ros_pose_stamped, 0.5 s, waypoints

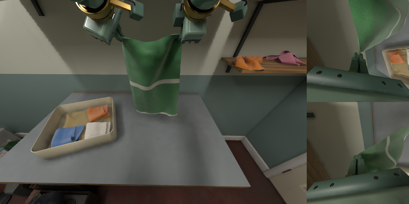R 558 -96 508, 84 -1 -54, -54 -2 -84, 3. L 557 114 508, 84 -2 -55, -49 42 -76, 3. Base. Head 0 40. Camera 153 0 558, 77 0 -64, 0 -100 0
right_pose: {position: {x: 0.5579, y: -0.0961, z: 0.5082}, orientation: {x: -0.627, y: 0.616, z: -0.345, w: 0.330}}
right_gripper: {position: 0.0028}
left_pose: {position: {x: 0.5570, y: 0.1143, z: 0.5078}, orientation: {x: -0.469, y: 0.743, z: -0.262, w: 0.398}}
left_gripper: {position: 0.0025}
base: {forward: 0.0000, left: 0.0000, turn_left: 0.000}
head: {pan: 0.001, tilt: 0.698}

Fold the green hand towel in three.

right_pose: {position: {x: 0.5579, y: -0.0960, z: 0.5084}, orientation: {x: -0.626, y: 0.616, z: -0.346, w: 0.331}}
right_gripper: {position: 0.0003}
left_pose: {position: {x: 0.5569, y: 0.1143, z: 0.5080}, orientation: {x: -0.470, y: 0.743, z: -0.263, w: 0.398}}
left_gripper: {position: 0.0010}
